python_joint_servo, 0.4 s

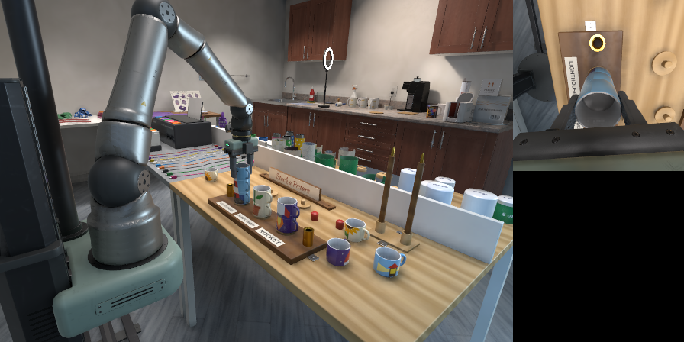R joints -46 24 -27 113 15 46 96, 459 182 136, 0 0 -100, 100 7 0, 57. Torso joints 497. Base. Camera -58 -618 455, 56 77 -31, 81 -58 1
arm.servo_j([-0.806, 0.416, -0.480, 1.976, 0.267, 0.811, 1.676])
arm.gripper.move(0.057)
torso.move(0.497)
base.move(0.000, 0.000, 0.000)

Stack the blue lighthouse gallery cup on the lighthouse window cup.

arm.servo_j([-0.805, 0.419, -0.479, 1.975, 0.268, 0.811, 1.675])
arm.gripper.move(0.084)
